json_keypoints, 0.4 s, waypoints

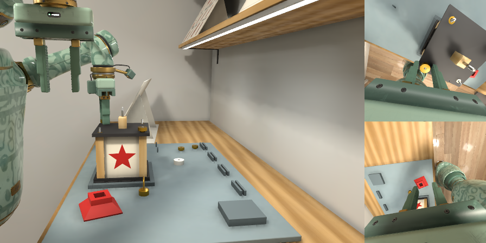R 363 -301 291, 0 0 -100, -99 -11 0, 35. L 394 57 169, 0 0 -100, 24 -97 0, 33. Base. Camera 487 -805 322, 16 97 -18, 99 -16 2
{"right": {"points": [362.3, -300.7, 411.3, 390.0, -298.0, 291.3, 335.2, -304.1, 291.2]}, "left": {"points": [393.1, 56.8, 289.4, 399.9, 31.1, 169.5, 387.1, 82.6, 169.4]}, "base": [0.0, 0.0, 0.000]}

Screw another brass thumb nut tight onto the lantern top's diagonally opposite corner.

{"right": {"points": [362.1, -299.9, 410.8, 389.8, -297.2, 290.9, 334.9, -303.2, 290.8]}, "left": {"points": [391.7, 56.9, 290.1, 417.1, 45.4, 170.4, 368.8, 67.6, 169.8]}, "base": [-0.3, 0.2, 0.000]}
